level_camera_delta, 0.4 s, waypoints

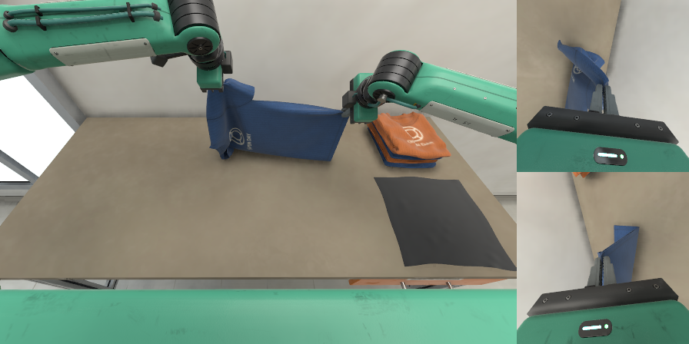R 258 372 513, -1 80 59, 0 59 -80, 5. L -102 283 510, -1 81 59, 0 -59 81, 4. Base. Head 0 52. Camera 1407, 0 79 61, 100 0 0

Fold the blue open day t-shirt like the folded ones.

R500501499500500500502 L499501499500500500502 B500500500
